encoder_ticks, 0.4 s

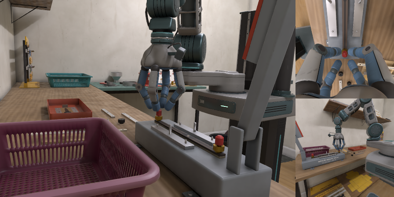R joints 21 -56 11 120 0 50 88, 482 125 116, 0 0 -100, 59 -81 0, 30, tips 0 -24 157, 24 0 157, 0 24 158, -24 0 157. Torso joints 532. Camera 871 664 230, -54 -83 -15, -84 54 3
2290,1411,2169,3410,2049,2615,3053,30,0,-24,157,24,0,157,0,24,158,-24,0,157,532

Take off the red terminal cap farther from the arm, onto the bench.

2290,1411,2189,3423,2049,2581,3053,30,0,-25,157,24,0,157,0,24,158,-25,0,157,532
